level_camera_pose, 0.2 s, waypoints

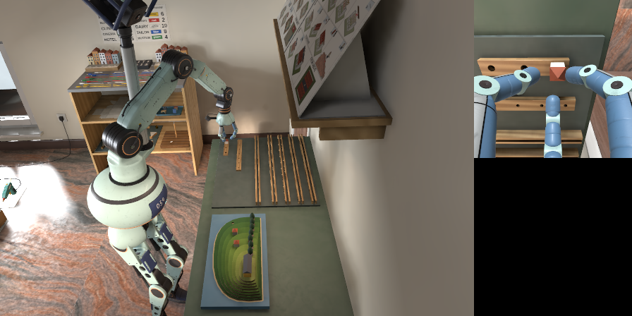R -112 1010 1641, -1 100 0, 53 1 85, 33, tips 0 -25 147, 21 12 147, -21 12 147. Base. Camera 1909, -3 57 82, 100 6 0
R472752660499600500553501585033t500500500i500500500m500500500 B500500500

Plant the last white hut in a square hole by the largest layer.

R472753661499600500553500585033t500501500i500500499m500500499
